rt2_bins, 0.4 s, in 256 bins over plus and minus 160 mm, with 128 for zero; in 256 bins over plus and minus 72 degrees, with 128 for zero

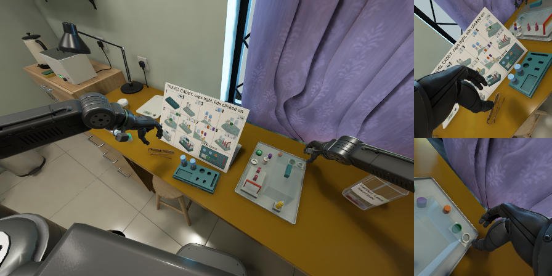R 590 -316 834, 1 0 -100, 100 -7 1, 35, tips 13 15 104, 20 63 105, 5 63 105, -8 34 55, -18 33 50. L 421 298 964, 0 0 -100, -87 48 0, 33, tips 12 -16 105, 20 -62 105, 5 -62 106, -8 -34 55, -18 -32 50. Base. Head 14 49. Camera 129 20 1370, 64 16 -75, 25 -97 0

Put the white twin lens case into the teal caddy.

0 128 128 97 128 128 128 146 128 128 128 128 128 128 128 128 128 128 128 128 128 128 128 128 128 128 128 128 128 151 128 128 128 128 128 128 128 128 128 128 128 128 128 128 128 128 128 128 128 128
